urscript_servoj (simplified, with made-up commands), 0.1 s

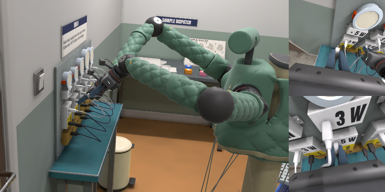R joints 120 8 -122 95 65 -60 -80, 886 141 977, 75 0 -67, 0 -100 0, 12. L joints 126 61 -113 119 69 -66 -117, 790 318 1088, 71 0 -71, 0 -100 0, 12. Torso joints 523. Base. Camera 524 1734 1591, 3 -94 -33, -100 -6 8
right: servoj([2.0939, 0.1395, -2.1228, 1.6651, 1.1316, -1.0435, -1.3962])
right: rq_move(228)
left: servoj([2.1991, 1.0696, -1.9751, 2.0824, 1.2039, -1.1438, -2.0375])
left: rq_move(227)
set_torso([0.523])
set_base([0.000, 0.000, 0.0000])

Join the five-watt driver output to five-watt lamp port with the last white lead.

right: servoj([2.0919, 0.1433, -2.1189, 1.6650, 1.1410, -1.0395, -1.4004])
right: rq_move(190)
left: rq_move(255)
set_base([0.000, 0.000, -0.0001])
